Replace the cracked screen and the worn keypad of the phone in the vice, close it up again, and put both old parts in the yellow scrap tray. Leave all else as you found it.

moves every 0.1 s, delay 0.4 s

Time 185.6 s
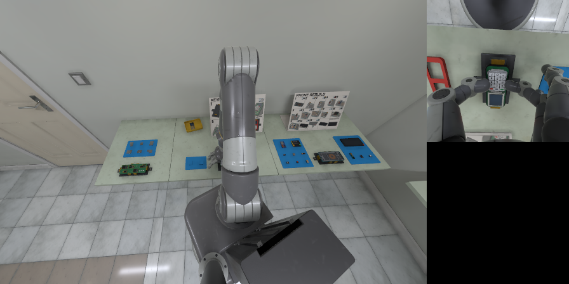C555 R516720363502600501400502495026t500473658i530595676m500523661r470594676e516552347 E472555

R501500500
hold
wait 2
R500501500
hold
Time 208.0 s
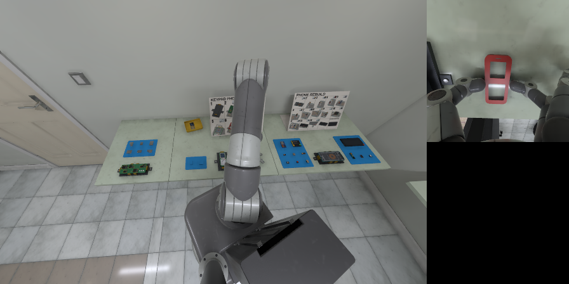C555 R555728369500600499600500504041t500466658i530624658m500530660r470625657e529564356 E472555

Rt500506497i500493506m500492496r500493506
Ri500490508r500492506
Rt500507497i500492506m500491497r500492506
Ri500494504r500492506
Ri500496503r500492505
Rr500492505
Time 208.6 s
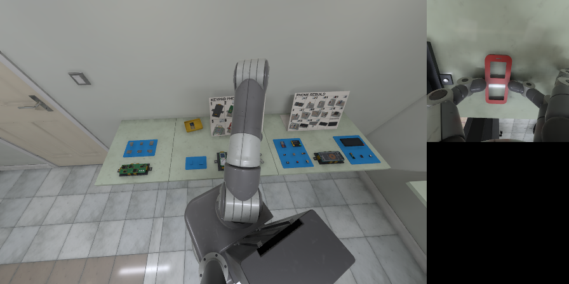C555 R555728369500600499600500504039t500467659i530617664m500529660r470620661e529564356 E472555

Rr500492505
R499500500r500492505
R499499500
R499498500t500506498i500498501r500492505
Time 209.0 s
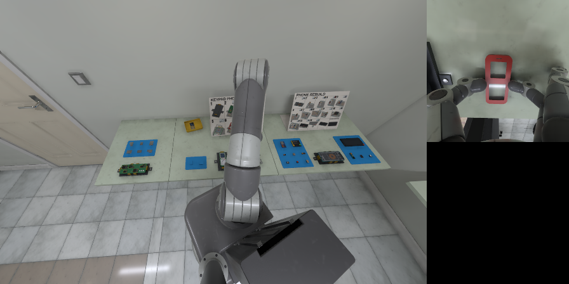C555 R555728369500600500600500503039t500467658i530610669m500529660r470610668e529564356 E472555

R499497499i500498501r500492505
R499496499r500491504
R499494500500501500500i500497502r500493503
R499495500i500496502r500495502
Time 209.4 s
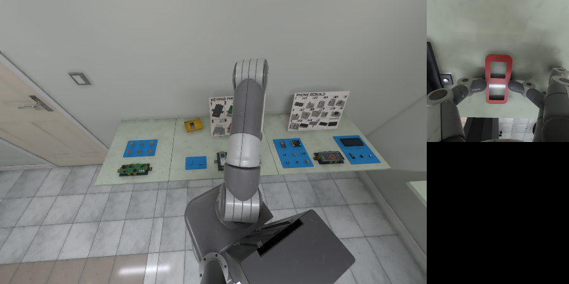C555 R555727369501600499600499504039t500467658i530609669m500529661r470606670e528563356 E472555

Rr500497501
R501499500
Ri500496502
R500500500
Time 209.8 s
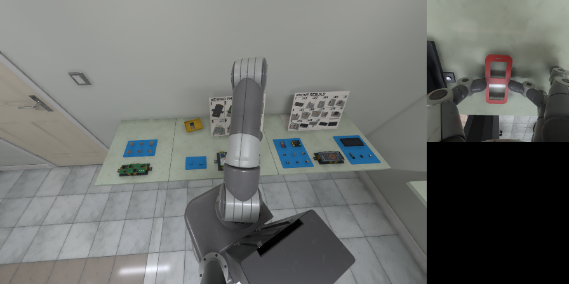C555 R554725369500600499600500503039t500467658i530607671m500529661r470597675e526562355 E472555

R500499500i500495502
R500495500
R499491500i500497501
R498487500i500496501
